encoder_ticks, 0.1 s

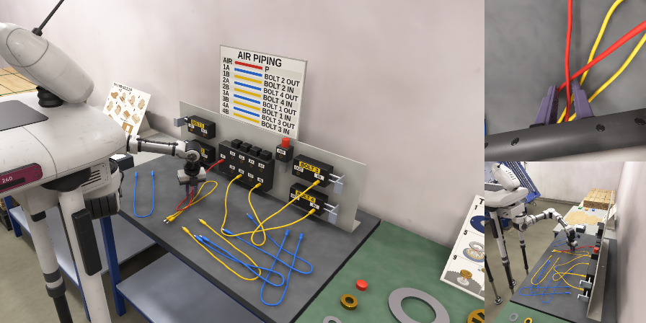R joints -68 94 98 112 -79 -85 -107, 711 139 877, 9 19 -98, 88 -48 -1, 23. Torso joints 649. Base. Camera -150 -853 1705, 69 57 -46, 65 -76 4
1280,3117,3161,3319,1144,1080,836,23,649,0,0,2048

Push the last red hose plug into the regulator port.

1280,3117,3161,3319,1144,1080,837,23,649,0,0,2048
